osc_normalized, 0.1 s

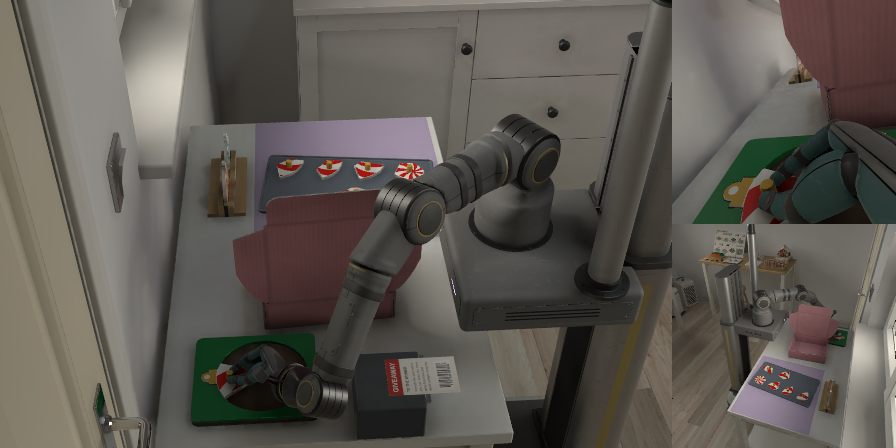R 557 204 26, 82 -16 -55, -17 -98 2, 3, tips 13 27 104, 14 48 106, 6 36 56. Base. Camera 441 1237 1200, -4 -77 -64, -100 6 -1

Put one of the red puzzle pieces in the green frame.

[0.000, 0.000, 0.000, 0.000, 0.000, 0.000, 0.91, 0.000, -0.014, 0.001, -0.001, 0.019, 0.003, 0.000, 0.000, 0.000, 0.000, 0.000, 0.000]
